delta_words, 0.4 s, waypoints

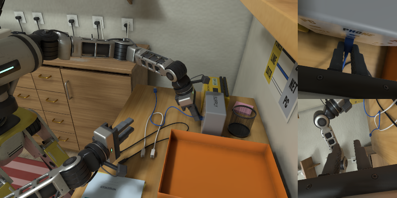R -57 430 503, 57 -2 82, 1 100 1, 26. L 195 506 654, 46 88 -10, -22 1 -97, 15. Base. Camera 552, 1 55 84, 100 -1 0

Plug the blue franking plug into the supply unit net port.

R right 0 L right 0 tipaway 0 open 11
